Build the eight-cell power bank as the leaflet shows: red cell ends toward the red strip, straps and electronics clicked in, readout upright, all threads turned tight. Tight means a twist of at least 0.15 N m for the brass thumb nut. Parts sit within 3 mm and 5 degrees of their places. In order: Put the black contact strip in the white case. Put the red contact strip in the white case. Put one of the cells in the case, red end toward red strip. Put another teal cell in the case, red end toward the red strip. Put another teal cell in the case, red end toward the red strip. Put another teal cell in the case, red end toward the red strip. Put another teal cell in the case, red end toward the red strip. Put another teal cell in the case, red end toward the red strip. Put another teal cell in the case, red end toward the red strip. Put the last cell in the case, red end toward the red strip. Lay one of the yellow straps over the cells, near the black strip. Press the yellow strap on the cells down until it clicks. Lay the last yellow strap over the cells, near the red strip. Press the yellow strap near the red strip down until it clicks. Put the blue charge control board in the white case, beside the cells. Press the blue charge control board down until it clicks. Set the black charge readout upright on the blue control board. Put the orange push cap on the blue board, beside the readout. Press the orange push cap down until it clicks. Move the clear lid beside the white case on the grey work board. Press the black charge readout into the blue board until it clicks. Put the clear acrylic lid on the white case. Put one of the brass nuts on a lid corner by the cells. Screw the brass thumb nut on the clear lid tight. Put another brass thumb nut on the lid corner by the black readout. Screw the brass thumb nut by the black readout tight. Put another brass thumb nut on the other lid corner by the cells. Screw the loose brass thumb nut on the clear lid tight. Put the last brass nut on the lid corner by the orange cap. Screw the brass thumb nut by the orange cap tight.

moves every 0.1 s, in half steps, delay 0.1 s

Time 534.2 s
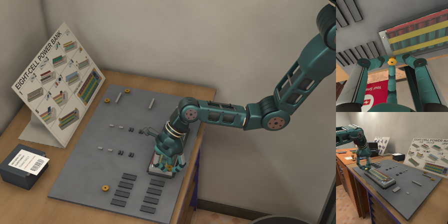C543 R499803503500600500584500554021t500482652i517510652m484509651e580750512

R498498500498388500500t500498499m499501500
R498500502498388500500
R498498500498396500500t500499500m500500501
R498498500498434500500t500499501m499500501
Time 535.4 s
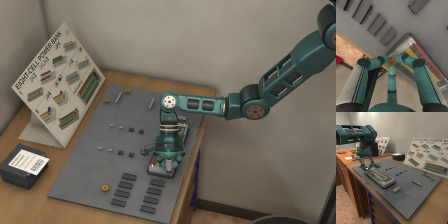C543 R499803503500600500503500600019t500482652i515509653m484509653e565742516

R500500500500540500500t500522487i472484480m528484480
R502500500500558500500t500521488i474485481
R502500498500566500500i475485482
R500500498500568500500m526485482
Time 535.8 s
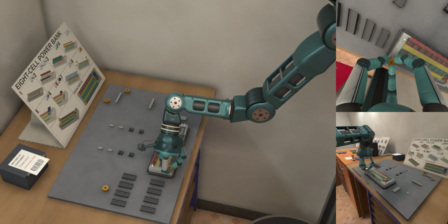C543 R499803503501600500534500594014t500483652i513507651m487508651e569745515

R498500498500566500500i476486483m524486483
R498500500502568500500i474485482
R500508500502568500500t500514492
R500510500500568500500t500515491m523487483
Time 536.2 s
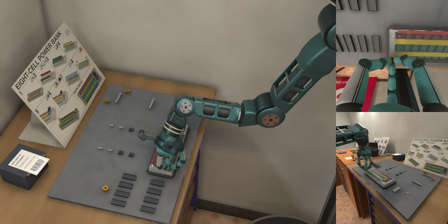C543 R499802503500600500574500568008t500490649i512507650m489506650e576748514

R502510500500568500500
R500510500500564500500
R500510498500542498500
hold
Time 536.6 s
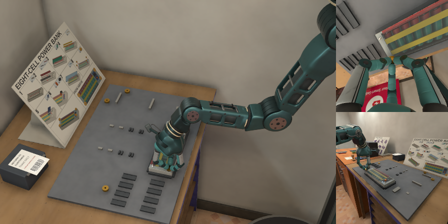C543 R499802503499600499596501530007t500489649i511506650m489507650e581750511

hold
hold
Rt500513492i479488485m521488485
Rt500503498i491495494m510494494
Rt500491502i504502500m496502500
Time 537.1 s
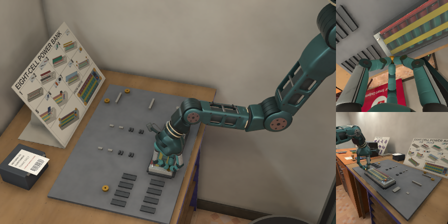C543 R499802503500600500596500527008t500489649i511506650m489507650e581750511

Rt500487503i510506502m491505502
Rt500485504i511506503m489506503
Ri511507504m489506504
Rt500497501i504502502m495503502
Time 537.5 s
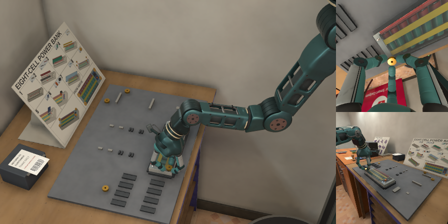C543 R499803502500600499597500526028t500477652i519511652m481511652e581751511

Rt500501500m499500500
R502490502i498499500
R500476500m502499499
R500474500
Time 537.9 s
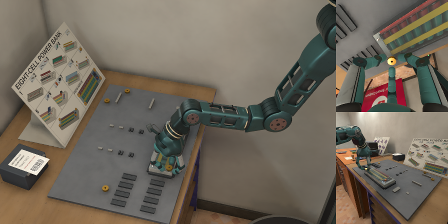C543 R499802503500600500597500526032t500476652i521512653m478512653e581751511

hold
hold
R500500500
hold
hold
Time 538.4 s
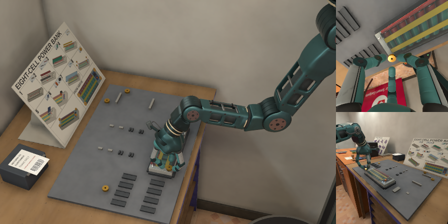C543 R499799503500600500597500526031t500476652i520512653m479512652e581750511

hold
R498500500
hold
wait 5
R496496524500506500500
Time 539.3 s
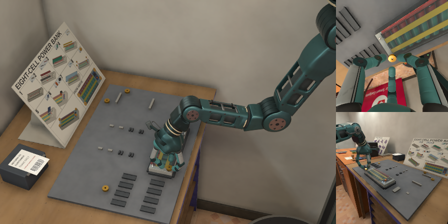C543 R499799503500600500597500526031t500476652i520512653m479512652e581750511

R491490551500510500500
R485484579500516500500
R482480596500518500500
R480478606502520500500
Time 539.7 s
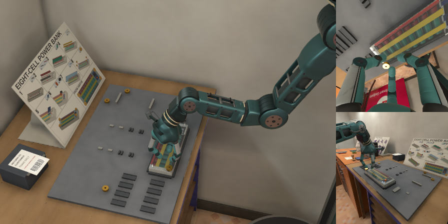C543 R496797514500600499598500518031t500476652i520512653m479512652e579750513

R482478608502522500500
R480478608502522500500
R482480606500520500500
R480478606500520500500
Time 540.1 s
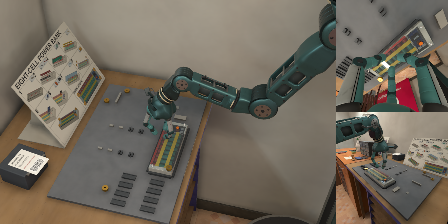C543 R492792537500600500600500503031t500476652i520512653m479512652e574747521

R480478608502522500500
R480478608502522500500
R482478606502520500500
R482478605500520500500
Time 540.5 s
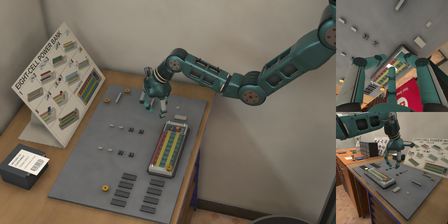C543 R488788559500600500599500487031t500476652i520512653m479512652e567741531

R481480598500520500500
R484482582502516500500
R490486561502512500500
R495494532
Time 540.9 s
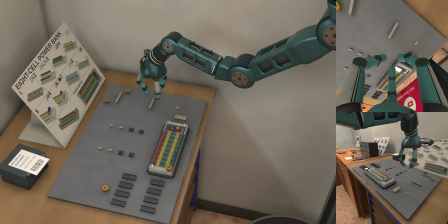C543 R485784578501600500597499475031t500476652i520512653m479512652e560732541

R498498510
hold
hold
B501500500
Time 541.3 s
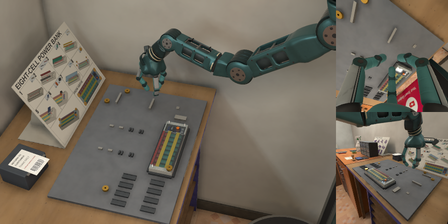C543 R484783581500600500596500473031t500476652i520512653m480512652e558729544

B508500500
B520500500
B535500500
B548500500
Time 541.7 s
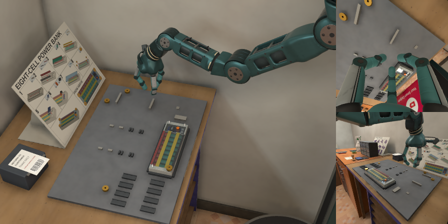C543 R481782582500600500596500473031t500476652i520512653m480512652e555729545

B557500500
B561500500
R496502501500500500500 B561500499
R504496499 B558500499
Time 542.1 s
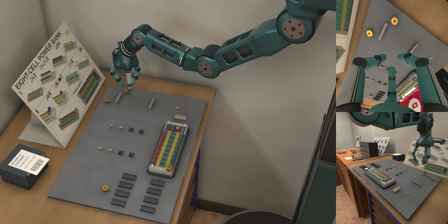C543 R456784590501600500596499473031t500476652i520512653m480512652e534729551

B550500500
B539500500
B526500500
hold
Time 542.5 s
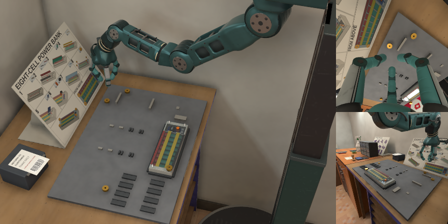C543 R438784597501600500596500473031t500476652i520512653m480512652e514730558

hold
hold
hold
hold
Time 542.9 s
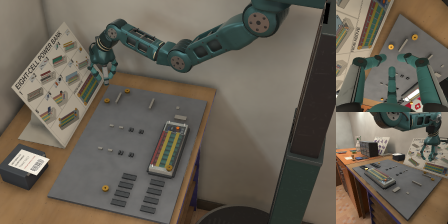C543 R438783597500600500596500473031t500476652i520512653m480512652e511730559

hold
hold
R500510500e500510500
R504524499e500526500
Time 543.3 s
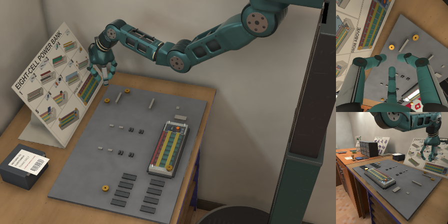C543 R437784597500600500596500473031t500476652i520512653m480512652e511730559

R504540499e500540500
R500550500e500544500
R498552502e500544500
R498546502e500542500
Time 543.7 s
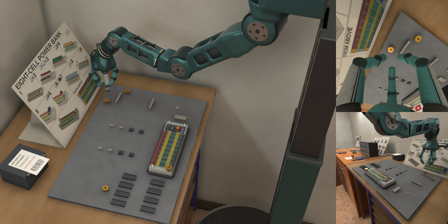C543 R437793597500600500596500473031t500476652i520512653m480512652e511737559

R500532500e500542500
Re500526500
hold
hold
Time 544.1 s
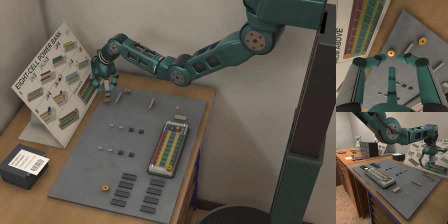C543 R437798597500600500596500473031t500476652i520512653m480512652e511745559

hold
hold
R500508500
R500512500
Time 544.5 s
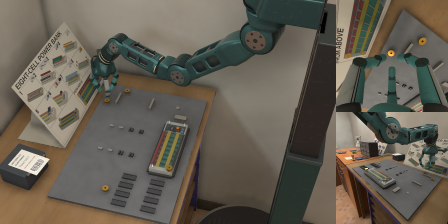C543 R437798597500600500596500473031t500476652i520512653m480512652e511744559

R500510500
R500506500
hold
hold
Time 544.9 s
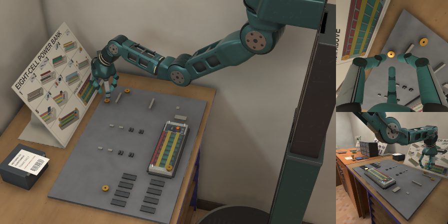C543 R437800597500600500596500473031t500476652i520512653m480512652e511744559

hold
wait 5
R498522500
R496544499
R496552497
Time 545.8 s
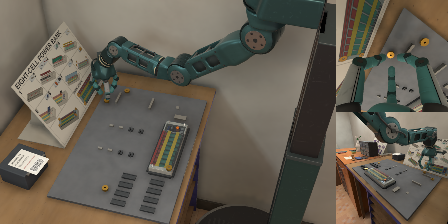C543 R437803597500600500596500473031t500476652i520512653m480512652e511744559

R498544498
R500528500
R500510500
hold
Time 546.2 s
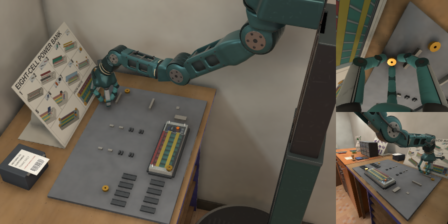C543 R437810596500600500596500473030t500476652i520512653m480512652e510743559

hold
Rt500506500i495497500m504497500
Rt500510500m509495500
Rt500505500m506497500
Rt500505500i494497499m504498500
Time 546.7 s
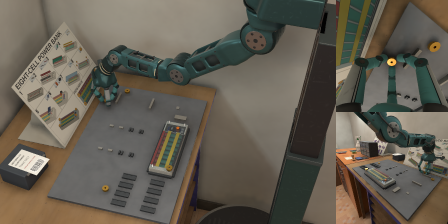C543 R437810597500600500596500473023t500481653i518510653m483510652e510743559

Rt500502499i496498498m502499499
Rt500507497i491495496m507496496
Rt500510495i488493493m512493493
Rt500508496i490494495m510494495
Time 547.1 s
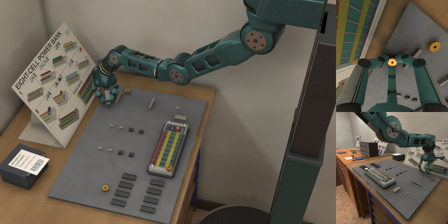C543 R437810596500600500596500473017t500484652i515509653m486508652e511743559

R500488500t500507497m509495496
R500466500m508495496
R500446502
R500438500
